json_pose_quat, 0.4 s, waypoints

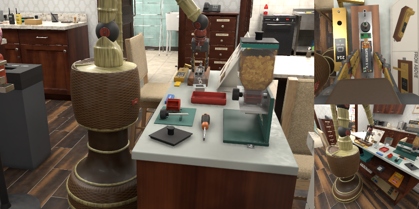R 464 286 839, -10 33 -94, 95 30 0, 54. Base. Camera 1109 -1416 1241, -45 83 -33, 88 48 0
{"arm": {"position": [0.464, 0.286, 0.839], "rotation": [0.141, -0.584, -0.793, -0.102], "gripper": 0.054}, "base": [0.000, 0.000, 0.000]}

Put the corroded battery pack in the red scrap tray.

{"arm": {"position": [0.463, 0.287, 0.836], "rotation": [0.140, -0.585, -0.792, -0.104]}}
